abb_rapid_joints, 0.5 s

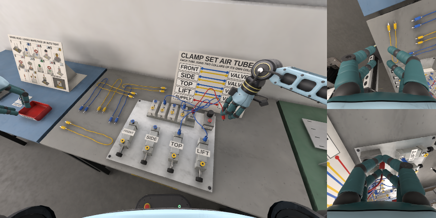R joints 95 66 -103 97 -73 79 50, 459 -290 150, -11 25 -96, -92 35 19, 0, tips 19 -2 132, 19 8 132, -19 8 130, -19 -5 130. L joints 98 76 -91 67 -85 102 -43, 441 547 234, -8 -12 -99, 83 -56 0, 25, tips 19 20 131, 19 -20 131, -19 -20 131, -19 20 131. Torso joints 758. Base. Head -1 52. Camera 129 0 611, 62 -1 -79, -1 -100 0
T_ROB_R: MoveAbsJ [94.6,65.8,-103.1,96.9,-73.5,79.4,50.3], vmax, fine, tool0;
T_ROB_R: g_MoveTo 0.0;
T_ROB_R: Set_thumb [18.6,-2.3,131.5];
T_ROB_R: Set_index [18.6,7.8,132.2];
T_ROB_R: Set_middle [-18.6,8.2,130.3];
T_ROB_R: Set_ring [-18.6,-4.9,130.3];
T_ROB_L: MoveAbsJ [98.2,76.1,-91.5,66.8,-84.6,102.0,-42.8], vmax, fine, tool0;
T_ROB_L: g_MoveTo 24.6;
T_ROB_L: Set_thumb [18.6,20.5,131.0];
T_ROB_L: Set_index [18.6,-20.4,130.8];
T_ROB_L: Set_middle [-18.6,-20.4,130.8];
T_ROB_L: Set_ring [-18.6,20.4,130.8];
Set_torso [758.2];
Set_base [0.0,0.0,0.0];
Set_head [-0.9,51.8];

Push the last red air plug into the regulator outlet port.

T_ROB_R: MoveAbsJ [89.4,75.7,-100.1,103.7,-67.5,62.3,38.4], vmax, fine, tool0;
T_ROB_R: g_MoveTo 0.5;
T_ROB_R: Set_thumb [18.6,12.4,123.8];
T_ROB_R: Set_index [18.6,-15.2,120.2];
T_ROB_R: Set_middle [-18.6,-8.7,121.3];
T_ROB_R: Set_ring [-18.6,11.6,121.4];
T_ROB_L: Set_thumb [18.6,20.5,131.4];
T_ROB_L: Set_index [18.6,-20.5,131.6];
T_ROB_L: Set_middle [-18.6,-20.5,131.6];
T_ROB_L: Set_ring [-18.6,20.5,131.6];
Set_base [-0.2,-0.1,0.0];
